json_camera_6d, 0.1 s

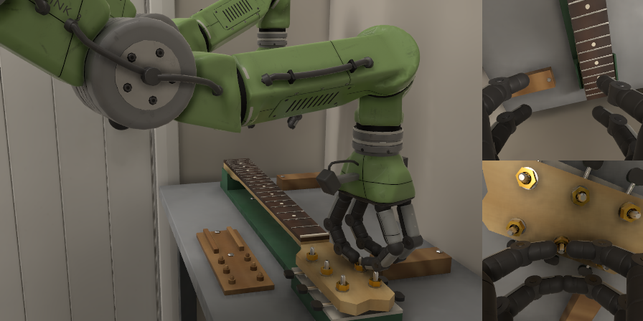R 166 133 737, 0 97 24, -58 -20 79, 7, tips 19 -12 131, 18 11 131, -18 6 129, -18 -6 129. L 62 -82 1177, 0 97 25, -100 -1 3, 66, tips 19 41 146, 18 -41 146, -18 -41 146, -18 41 146. Base. Camera 1222, 0 -97 -24
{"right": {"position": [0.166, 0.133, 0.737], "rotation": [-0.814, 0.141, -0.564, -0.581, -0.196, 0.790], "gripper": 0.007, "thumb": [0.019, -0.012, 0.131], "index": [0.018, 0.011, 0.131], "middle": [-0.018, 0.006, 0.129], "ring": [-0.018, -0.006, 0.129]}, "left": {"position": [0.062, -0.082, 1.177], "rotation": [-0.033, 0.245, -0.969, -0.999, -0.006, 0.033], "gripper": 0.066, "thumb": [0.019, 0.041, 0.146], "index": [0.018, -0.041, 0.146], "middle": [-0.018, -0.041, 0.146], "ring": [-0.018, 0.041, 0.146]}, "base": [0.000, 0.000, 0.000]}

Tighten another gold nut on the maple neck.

{"right": {"position": [0.167, 0.133, 0.734], "rotation": [-0.892, 0.109, -0.438, -0.451, -0.215, 0.866], "gripper": 0.000, "thumb": [0.019, -0.006, 0.127], "index": [0.018, 0.001, 0.126], "middle": [-0.018, -0.001, 0.125], "ring": [-0.018, 0.001, 0.126]}, "left": {"position": [0.062, -0.082, 1.177], "rotation": [-0.033, 0.244, -0.969, -0.999, -0.007, 0.033], "gripper": 0.066, "thumb": [0.019, 0.041, 0.146], "index": [0.018, -0.042, 0.146], "middle": [-0.018, -0.042, 0.146], "ring": [-0.018, 0.042, 0.146]}, "base": [0.000, 0.000, 0.000]}
